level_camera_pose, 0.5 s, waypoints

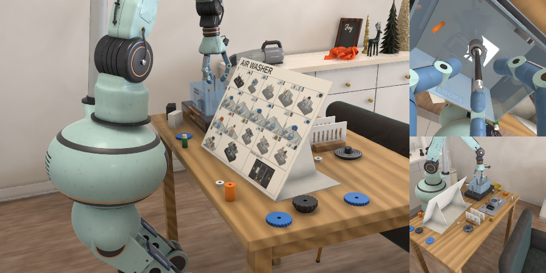R 20 336 1559, 3 100 -1, 43 -2 -90, 40, tips 0 -28 146, 24 14 146, -24 14 146. Base. Camera 496, -1 34 94, 100 4 0
R505584640503600499543498410040t500500500i500500500m500500500 B500500500

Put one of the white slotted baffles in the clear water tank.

R518565629503600499567497426041t500501500i501501500m499500500
